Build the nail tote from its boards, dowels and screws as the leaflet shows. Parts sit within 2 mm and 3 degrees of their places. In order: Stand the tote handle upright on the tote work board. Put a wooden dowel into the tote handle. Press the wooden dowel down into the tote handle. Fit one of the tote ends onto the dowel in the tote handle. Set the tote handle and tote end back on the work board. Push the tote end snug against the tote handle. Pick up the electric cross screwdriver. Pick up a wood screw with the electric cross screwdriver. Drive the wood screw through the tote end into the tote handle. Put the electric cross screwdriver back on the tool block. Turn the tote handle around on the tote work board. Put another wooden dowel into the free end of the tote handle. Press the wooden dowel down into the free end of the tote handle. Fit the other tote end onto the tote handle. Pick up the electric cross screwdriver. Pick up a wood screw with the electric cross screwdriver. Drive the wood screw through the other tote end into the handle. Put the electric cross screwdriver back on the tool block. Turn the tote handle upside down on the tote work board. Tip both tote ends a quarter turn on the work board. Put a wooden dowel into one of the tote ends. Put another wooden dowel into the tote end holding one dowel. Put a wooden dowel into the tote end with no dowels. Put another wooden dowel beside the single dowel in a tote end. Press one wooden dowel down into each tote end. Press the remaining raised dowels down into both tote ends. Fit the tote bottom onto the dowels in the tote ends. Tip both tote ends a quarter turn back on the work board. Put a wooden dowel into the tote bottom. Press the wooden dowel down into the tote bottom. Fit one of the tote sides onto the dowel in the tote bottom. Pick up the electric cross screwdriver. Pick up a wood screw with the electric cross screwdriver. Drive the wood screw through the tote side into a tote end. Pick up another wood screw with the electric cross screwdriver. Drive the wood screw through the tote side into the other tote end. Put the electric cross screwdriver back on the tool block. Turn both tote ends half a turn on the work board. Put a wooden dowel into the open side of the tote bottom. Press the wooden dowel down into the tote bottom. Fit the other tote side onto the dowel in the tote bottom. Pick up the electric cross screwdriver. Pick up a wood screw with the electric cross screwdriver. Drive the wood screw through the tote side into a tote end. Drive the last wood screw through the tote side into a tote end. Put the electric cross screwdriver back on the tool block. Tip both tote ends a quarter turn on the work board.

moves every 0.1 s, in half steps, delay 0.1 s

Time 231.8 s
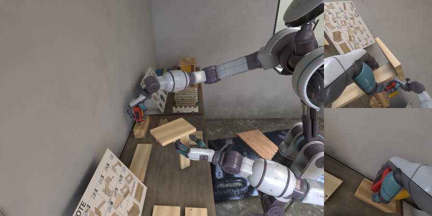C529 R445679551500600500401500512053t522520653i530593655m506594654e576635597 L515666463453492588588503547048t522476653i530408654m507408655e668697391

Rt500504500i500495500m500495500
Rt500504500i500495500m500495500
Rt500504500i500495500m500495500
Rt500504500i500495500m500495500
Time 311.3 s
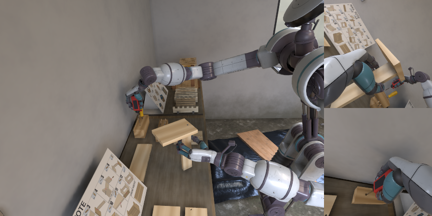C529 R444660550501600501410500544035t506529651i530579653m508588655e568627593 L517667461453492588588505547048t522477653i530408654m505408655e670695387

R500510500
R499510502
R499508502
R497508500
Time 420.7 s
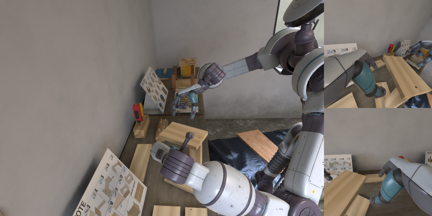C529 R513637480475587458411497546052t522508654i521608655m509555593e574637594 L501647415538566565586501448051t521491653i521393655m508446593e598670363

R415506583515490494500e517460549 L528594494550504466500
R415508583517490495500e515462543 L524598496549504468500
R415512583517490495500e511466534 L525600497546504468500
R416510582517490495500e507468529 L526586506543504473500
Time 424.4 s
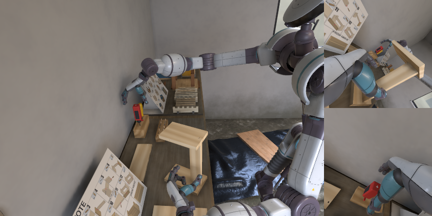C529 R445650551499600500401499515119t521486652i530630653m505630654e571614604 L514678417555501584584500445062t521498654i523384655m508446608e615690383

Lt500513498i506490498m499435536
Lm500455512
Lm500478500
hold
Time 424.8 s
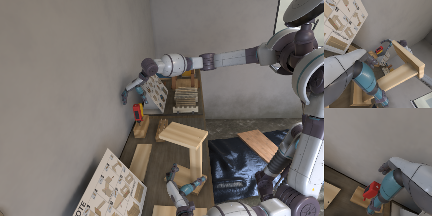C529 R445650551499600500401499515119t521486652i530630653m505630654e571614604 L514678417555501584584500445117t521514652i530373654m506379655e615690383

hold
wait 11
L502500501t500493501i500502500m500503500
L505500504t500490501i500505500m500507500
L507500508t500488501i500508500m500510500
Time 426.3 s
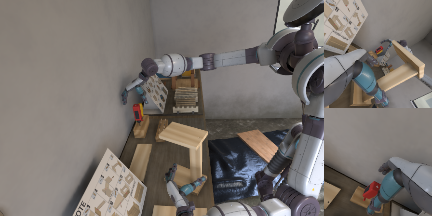C529 R445650551499600500401499515119t521486652i530630653m505630654e571614604 L514678417555501584584500445119t521512652i530374655m506371654e615690383

L507500511t500489500i500506498m500511500
L510500513t500489500i500504498m500511500
L510500513t500493500i500504499m500511500
L512500514t500494500i500505500m500511500
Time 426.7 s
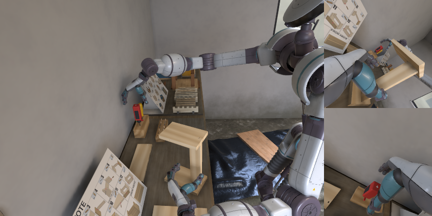C529 R445650551499600500401499515119t521486652i530630653m505630654e571614604 L516678419555501584584500445093t521497653i530384655m506384654e617690383

L510500513t500495500i500505500m500505500
L512500514i500505500m500504500
L510500513i500505500
L512500514t500497500i500503500
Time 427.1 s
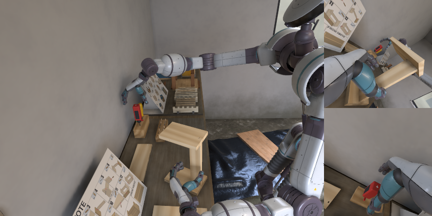C529 R445650551499600500401499515119t521486652i530630653m505630654e571614604 L518678422555501584584500445079t521491653i530390655m506393654e619692384

L510500513t501489500i500507500m500504500
L512500514t500500501i500502500m500500501
L513500516t500503500m500499500
L515500520i500498500m500498500
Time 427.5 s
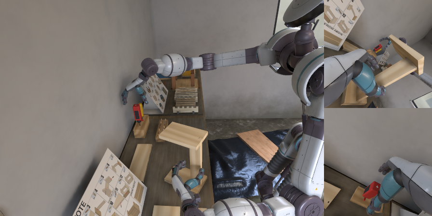C529 R445650551499600500401499515119t521486652i530630653m505630654e571614604 L520678425555501584584500445067t522484653i530396655m506396654e622693386

L514500521
L514500521e515510520
L514500521e515510520
L512500517e514508514
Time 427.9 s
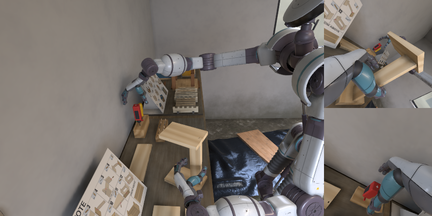C529 R445650551499600500401499515119t521486652i530630653m505630654e571614604 L523678429555501584584500445075t521490653i530394655m506394654e625694388

L507500511e511504506
L503500505e506502502
hold
hold
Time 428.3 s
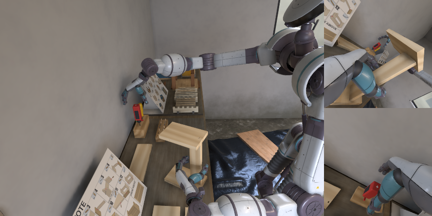C529 R445650551499600500401499515119t521486652i530630653m505630654e571614604 L525678432555501584584500445075t521490653i530394655m506394654e626695390

Lt500497500i500502500m500502500
Lt500494500i500505500m500505500
hold
Lt500495500i500505500m500505500
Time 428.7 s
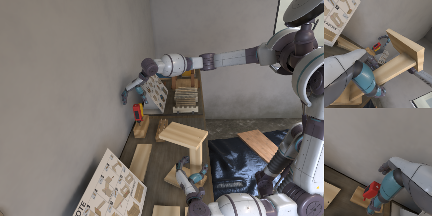C529 R445650551499600500401499515119t521486652i530630653m505630654e571614604 L525678432555501584584500445069t521487653i530397655m506397654e627695390

Lt500496500i500505500m500505500
Lt500496500i500505500m500505500
Lt500496500i500505500m500505500
Lt500496500i500505500m500505500
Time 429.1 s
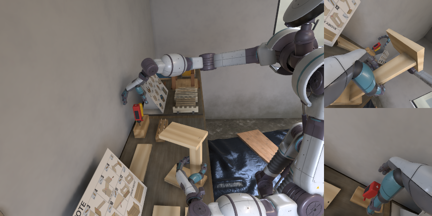C529 R445650551499600500401499515119t521486652i530630653m505630654e571614604 L525678432555501584584500445058t522482653i530403655m506403654e627695390

Lt500496500i500505500m500505500
Lt500496500i501500500m499500500
Lt500501500i500499500m500499500
Lt501486498i500510498m500505498
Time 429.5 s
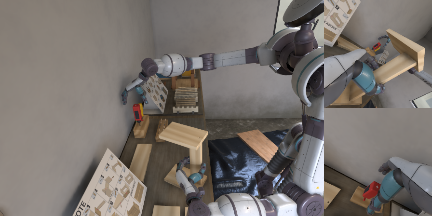C529 R445650551499600500401499515119t521486652i530630653m505630654e571614604 L525678432555501584584500445053t522479653i530405655m506405655e626695390

Lt502471494i499521496m501512497
Lt503459488i500529493m500516496
hold
Lt504459488i500528493m500516496
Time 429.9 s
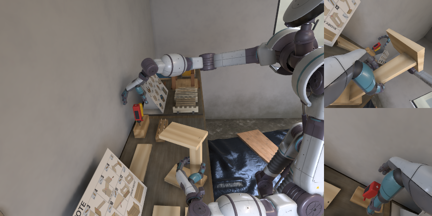C529 R445650551499600500401499515119t521486652i530630653m505630654e571614604 L525678432555501584584500445048t522476653i530407654m506407654e627696390

hold
hold
Lt504459487
hold
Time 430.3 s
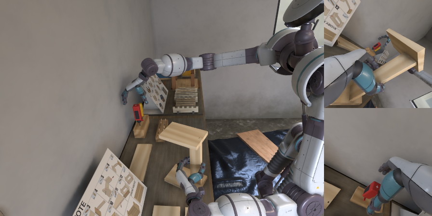C529 R445650551499600500401499515119t521486652i530630653m505630654e571614604 L525678432555501584584500445048t522476653i530408654m506407654e626695390

hold
hold
hold
hold
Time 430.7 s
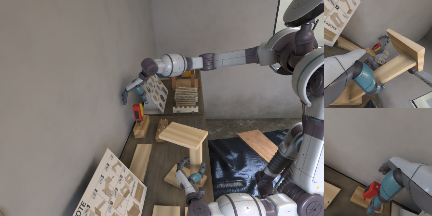C529 R445650551499600500401499515119t521486652i530630653m505630654e571614604 L525678432555501584584500445048t522476653i530407654m506407654e627695390

hold
hold
hold
hold
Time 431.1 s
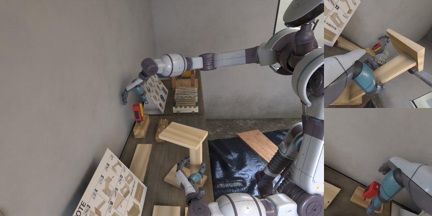C529 R445650551499600500401499515119t521486652i530630653m505630654e571614604 L525678432555501584584500445048t522476653i530407654m506407654e627695390

hold
hold
hold
hold
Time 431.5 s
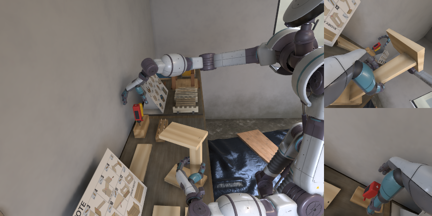C529 R445650551499600500401499515119t521486652i530630653m505630654e571614604 L525678432555501584584500445048t522476653i530407654m506407654e627695390

hold
hold
hold
hold
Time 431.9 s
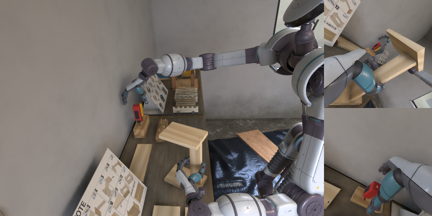C529 R445650551499600500401499515119t521486652i530630653m505630654e571614604 L525678432555501584584500445048t522476653i530407654m506407654e627695390

hold
hold
hold
hold
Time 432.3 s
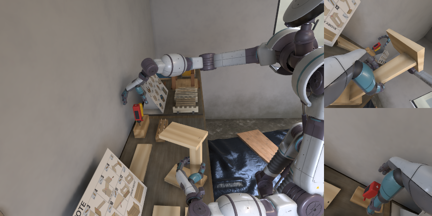C529 R445650551499600500401499515119t521486652i530630653m505630654e571614604 L525678432555501584584500445048t522476653i530407654m506407654e627695390

hold
hold
hold
hold
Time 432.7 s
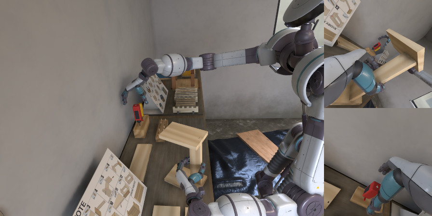C529 R445650551499600500401499515119t521486652i530630653m505630654e571614604 L525678432555501584584500445048t522476653i530407654m506407654e627695390

hold
hold
hold
hold
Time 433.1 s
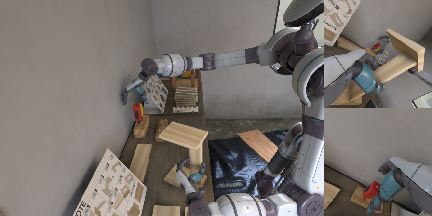C529 R445650551499600500401499515119t521486652i530630653m505630654e571614604 L525678432555501584584500445048t522476653i530407654m506407654e627695390

hold
hold
hold
hold
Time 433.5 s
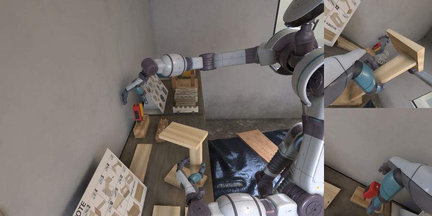C529 R445650551499600500401499515119t521486652i530630653m505630654e571614604 L525678432555501584584500445048t522476653i530407654m506407654e627695390

hold
hold
hold
hold
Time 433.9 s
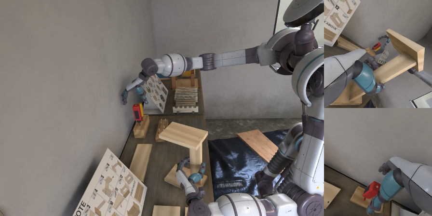C529 R445650551499600500401499515119t521486652i530630653m505630654e571614604 L525678432555501584584500445048t522476653i530407654m506407654e627695390

hold
hold
hold
hold
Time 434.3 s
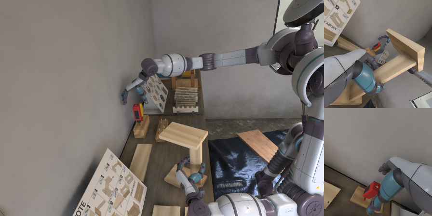C529 R445650551499600500401499515119t521486652i530630653m505630654e571614604 L525678432555501584584500445048t522476653i530407654m506407654e627695390

hold
hold
hold
hold
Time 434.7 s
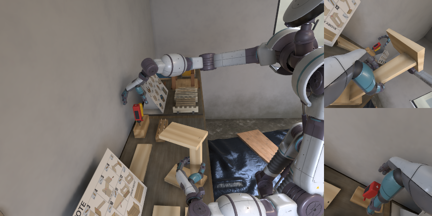C529 R445650551499600500401499515119t521486652i530630653m505630654e571614604 L525678432555501584584500445048t522476653i530407654m506407654e627695390

hold
hold
hold
hold
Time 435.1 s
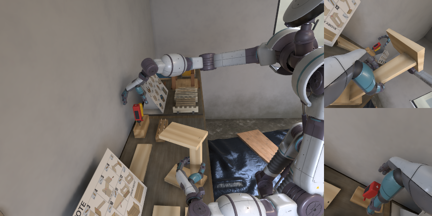C529 R445650551499600500401499515119t521486652i530630653m505630654e571614604 L525678432555501584584500445048t522476653i530407654m506407654e627695390

hold
hold
R499506502t500506501i500494501m500497500
R499514502t500510501i500490501m500494500
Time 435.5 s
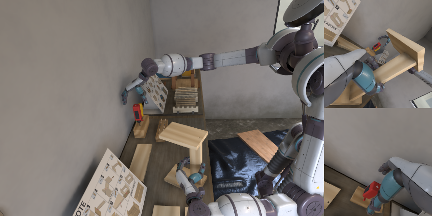C529 R445650551499600500401499515119t521487652i530630653m505630654e571614604 L525678432555501584584500445048t522476653i530407654m506407654e627695390

R497528503t500512501i500488501m500491500
R497540503t500511500i500489500m500490500
R500554503t500511500i500490500m500489500
R502564501t500505500i500495500m500489500
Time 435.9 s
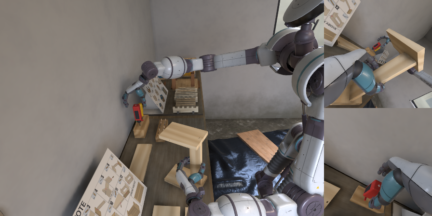C529 R444657551500600500401500515096t521501653i530615655m505619654e571616604 L525678432555501584584500445048t522476653i530407654m506407654e626695390

R500566500t500505500i500495500m500495500e505524497
R500566500m500495500e505522497
R500560500t500505500m501500500
R500556500t500514500i500492500m500496500
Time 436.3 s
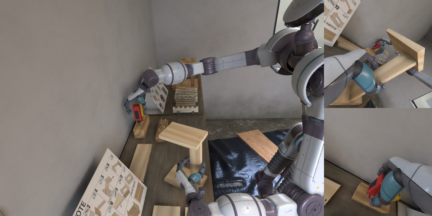C529 R444669551500600500401500515083t521507653i530609655m506611654e573621603 L525678432555501584584500445048t522476653i530407654m506407654e626696390

R501546498t500501500i500499500m500498500
R500532500t500497500i500501500
R500520500
R500512500
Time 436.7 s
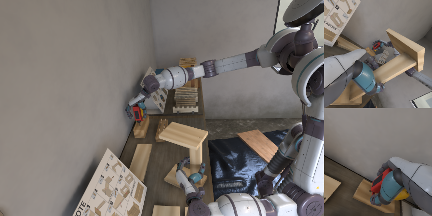C529 R444678552499600500401500515078t521510653i530607655m506609654e574625602 L525678432555501584584500445048t522476653i530407654m506407654e626696390

R501506498
hold
Rt500502500i500498500m500498500
Rt500505500i500495500m500495500
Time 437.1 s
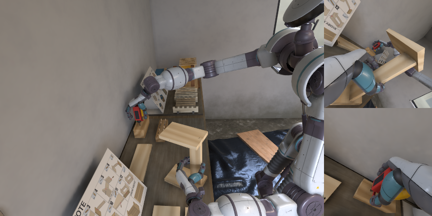C529 R444679551499600500401499515080t521508653i530608655m506609654e574626601 L525678432555501584584500445048t522476653i530407654m506407654e626696390

Ri500495500
Rt500505500i500495500m500495500
Rt500504500i500495500m500495500
Rt500504500i500495500m500495500
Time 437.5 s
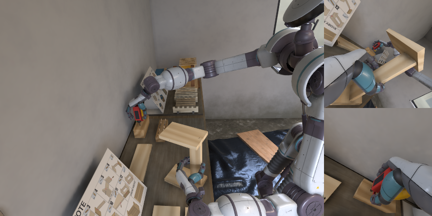C529 R444679551499600500401499515069t521513653i530602655m506603654e574626601 L525678432555501584584500445048t522476653i530407654m506407654e626696390

Rt500504500i500495500m500495500
Rt500504500i500495500m500495500
Rt500504500i500495500m500495500
Rt500504500i500495500m500495500
